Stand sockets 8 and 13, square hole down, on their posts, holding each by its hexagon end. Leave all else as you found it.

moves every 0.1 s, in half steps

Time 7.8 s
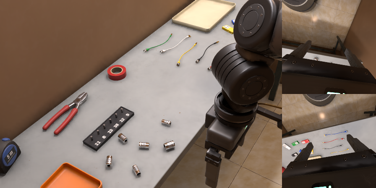C541 R576613461500600500440500420110e643523469 L529630345500600500440500420110e570534304

L500500500500500500460
L496500507500510500460
L490500517500524500460
L477500540500540500460
L461500563500554500460
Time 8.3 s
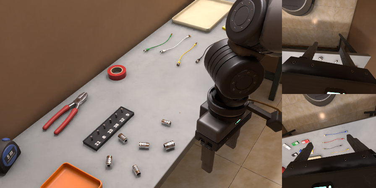C541 R576613461500600500440500420110e643523468 L525630350500600500425500434063e567533308

L453502577500560500460e454500575
L449504584500560500500e449512572
L449504584500558500500e448524567
L449502581502558501500e449530565
L449502581502560501500e451534564
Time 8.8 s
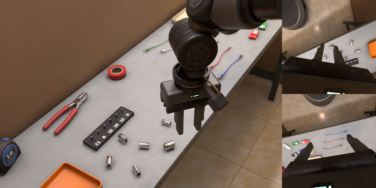C541 R576613461500600500440500420110e643523468 L512630371501600500402501481030e555536327

L450502582502564501500e457532570
L460502565500556500500e470526561
L473502542499544502500e480520539
L488500521501526503500e489512515
L496500507502512501500
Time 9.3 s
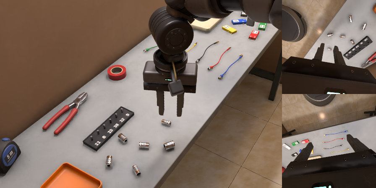C541 R576613461500600500440500420110e643523468 L505631383500600500402500520030e547542339

hold
hold
hold
R502506501 L501504498
R500518500e500518500 L501518498e499518497
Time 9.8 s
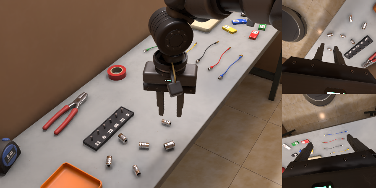C541 R576614461500600500440500420110e643523469 L505632383500600500402500520030e547543339

R500536500e500536500 L500536500e498536499
R500548500e500546500 L500548500e500548500
R500548500e500546500 L499548502e500546500
R500540500e503542499 L502540501e503542499
R503522499e503530499 L502522501e503528499
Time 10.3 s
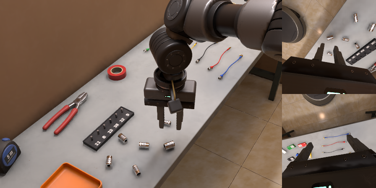C541 R576625461500600500440500420110e643533469 L505643383500600500402500520030e547553339

Re503512499
hold
hold
hold
hold
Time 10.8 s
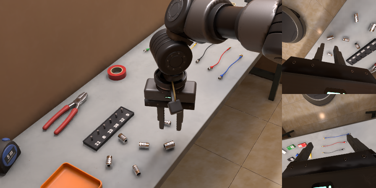C541 R576625461500600500440500420110e643535469 L505643383500600500402500520030e547555339

L499500502500518500500
R500500500 L498500508500538500500
L496500519500562500500e495502516
L494500527500580500500e493506524
L491502532500588500500e491510527
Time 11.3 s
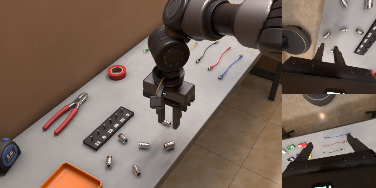C541 R576625461500600500440500420110e643535469 L504643387500600500422500563030e547555342

L489502535500590500500e495504536
L490504538500590500500e495506536
L490506538502590501500e494508538
L490510538502590501500e490516533
L488512537499590502500e483530529
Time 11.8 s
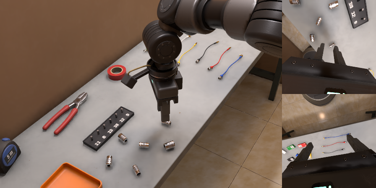C541 R576625461500600500440500420110e643535468 L501645396500600500491500600030e545557352

L491520536499590502500e479540525
L491526532500586500500e478544522
L494526522500568500500e482536515
L497524512500544500500e489524507
L500514504500520500500
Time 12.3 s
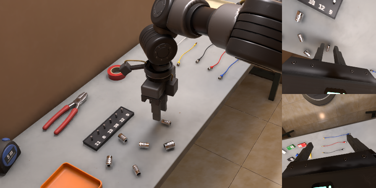C541 R576625461500600500440500420110e643535469 L499651402500600499547500588030e540566357

hold
hold
L500500500502500501500
hold
L503506499500502500500
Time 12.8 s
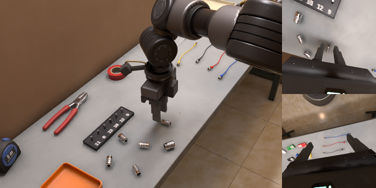C541 R576625461500600500440500420110e643535469 L499651402500600500548500588030e540567357

L508518498500504500500
L510528494500504500500
L507530495
L505526496
L503518499
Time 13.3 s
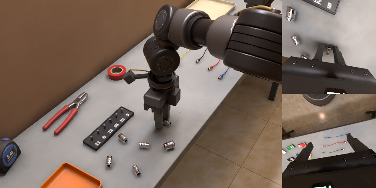C541 R576625461500600500440500420110e643535469 L501658401500600500550500587030e539569355

hold
hold
L502504501500500500470
hold
hold
L500504500
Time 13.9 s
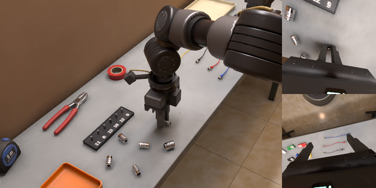C541 R576625461500600500440500420110e643535469 L501658402500600500550500587011e539570355

hold
hold
L498502499500492500500
L499498497500478500500
L500494496500456500500
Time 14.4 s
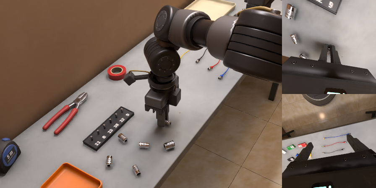C541 R576625461500600500440500420110e643535469 L501658401500600500544500590011e539570354

L501492494500432500500
L502492492500418500500
L502494492500412500500e502496492
L502498492500410500500e503492495
L502498492500410500500e501496494
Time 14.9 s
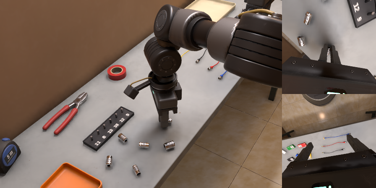C541 R576625461500600500440500420110e643535469 L502656400500600500476500597011e539570352

L502500492500410500500e501498494
L502504492500410500500e500502493
L503506495500424500500e499504495
L502506497501450498500e499500497
L501506498501474498500
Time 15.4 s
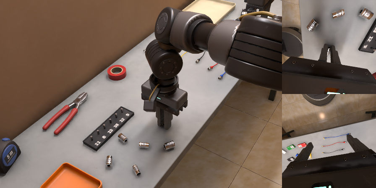C541 R576625461500600500440500420110e643535468 L502657398500600500421500561011e539570351

L500502500500490500500
hold
hold
L500500500500500500515
hold
hold
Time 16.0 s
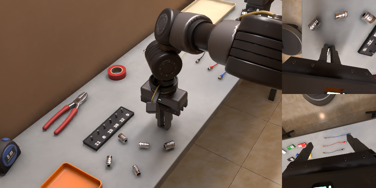C541 R576625461500600500440500420110e643535469 L502658398500600500418500557012e539570351

hold
hold
hold
hold
L502496501507500495500
L502494501516500488500
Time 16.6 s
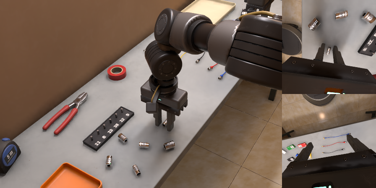C541 R576625461500600500440500420110e643535469 L502657398501600502418500557026e538570350

L502494501523500483500
L503496502528502479500
L504496505531502478500
L503496506531500478500
L503498506531500478500e497526461
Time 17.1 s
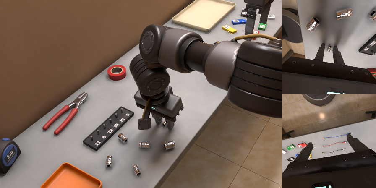C541 R576625461500600500440500420110e643535469 L503656399518595525418501558026e537575340

L504500505530502480500e497522468
L501502503522500485500
L500502500515500490500e500508484
L502502501
hold
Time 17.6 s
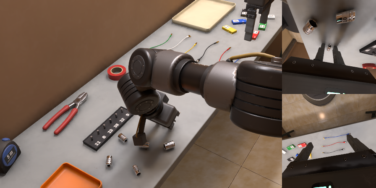C541 R576625461500600500440500420110e643535469 L503656399529587541419500558026e537578335

hold
L502502501500500500474
hold
hold
hold
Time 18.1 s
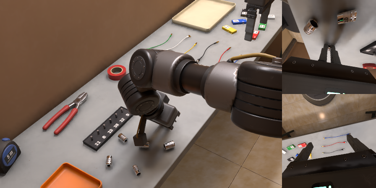C541 R576625461500600500440500420110e643535469 L503656399529586541419500558011e537578335

hold
hold
L497492501501500503500
L491470499501504505500
L477452496507514520500
L460446493513526542500
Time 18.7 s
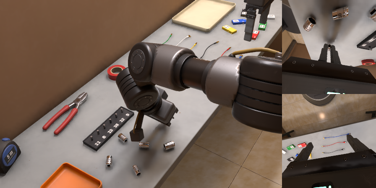C541 R576625461500600500440500420110e643535469 L501651399526587542421494562011e538575334

L448454491514536559500
L441462489512542567500
L437474489510544568500
L436480491507544568500
L436486491503542571500
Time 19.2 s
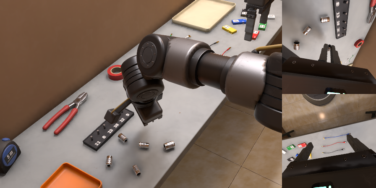C541 R576625461500600500440500420110e643535469 L486643397492588547464453581011e543569325

L437490489499540571500
L435494488495538573500
L436496491490538573500
L439500490486536573500e503524471
L441504489483534573500
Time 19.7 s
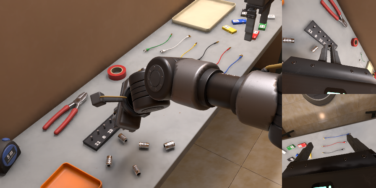C541 R576625461500600500440500420110e643535469 L470641394457574551525455586011e544572317

L444510489481532572500
L448516491477528572500
L457518494478522563500
L472520496483516546500
L488516497491508527500
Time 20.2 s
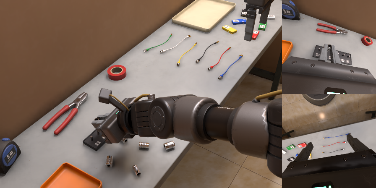C541 R576625461500600500440500420110e643535468 L458645392433553552559495580011e543579315

L497508498
L501502498498500503500
hold
hold
hold
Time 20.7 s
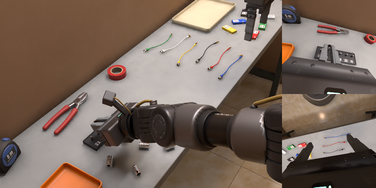C541 R576625461500600500440500420110e643535468 L458646392431550552560500580011e543580314

L499504502
L501506503
L501508503
L502508501
L500508500
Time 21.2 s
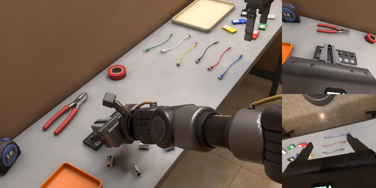C541 R576625461500600500440500420110e643535468 L458648392431550552560500580011e542581315

L501510498
L500510500
L500512500
L500514500
L500510500
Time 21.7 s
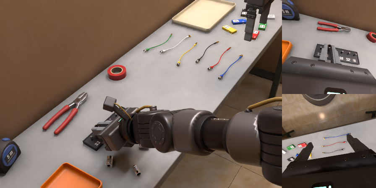C541 R576625461500600500440500420110e643535468 L458650392431550552560500580011e542582316

L502508501
L502506501
L500504500
L500504500
hold
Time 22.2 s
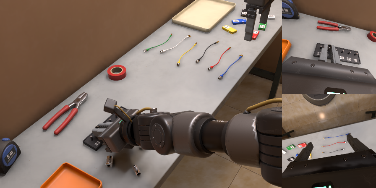C541 R576625461500600500440500420110e643535468 L458652392431550552560500580011e541583316

hold
L500502500501502498510
L500502500501502498508
L500502500500500500500
hold
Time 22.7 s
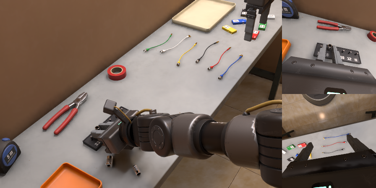C541 R576625461500600500440500420110e643535469 L458652392431550553561500579019e541583316

L502486501
L502466501
L508454498502498489500
L521458491503494467500
L530466487503490451500
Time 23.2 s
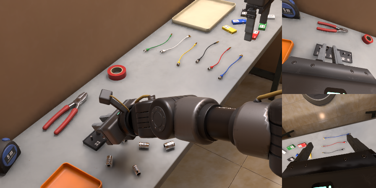C541 R576625461500600500440500420110e643535468 L460644391437558552558490581019e544578314

L538476485502488444500
L546486485502486444500
L548492484500484444500
L548496484498484443500
L550496485495482444500
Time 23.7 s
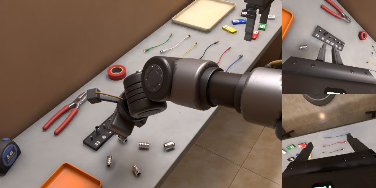C541 R576625461500600500440500420110e643535468 L472641387466582546536466587019e546568318

L550500485494480446500
L550502485492480445500
L550506485491480447500
L551508483489480447500
L551508483486480448500
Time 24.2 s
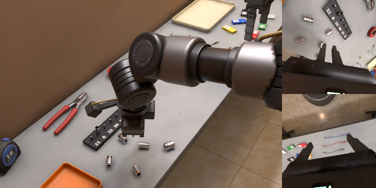C541 R576625461500600500440500420110e643535468 L484642383499593537502463593019e545564327

L550510485484480447500
L549512487483478449500
L547516486481478450500
L545520486478480450500
L543524490478480450500
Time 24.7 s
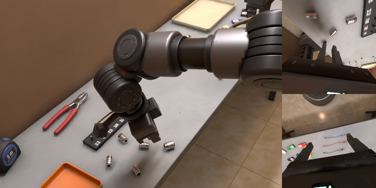C541 R576625461500600500440500420110e643535468 L496645379534591525472485595019e541566344

L532524493480482459500e485530574
L519524495485488470500e492516537
L512516495489494482500e498504511
L509508496
hold
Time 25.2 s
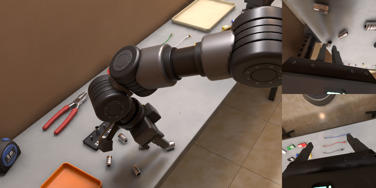C541 R576625461500600500440500420110e643535468 L500650378550585519463500593019e539570353

hold
hold
L500500500500500500515
hold
hold
hold
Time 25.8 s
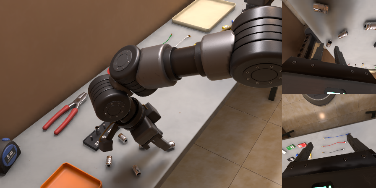C541 R576625461500600500440500420110e643535468 L500650378549585519463500593034e539570353

L502502501
L506512501500504500500
L511524504500508500500
L510530506
L509528505
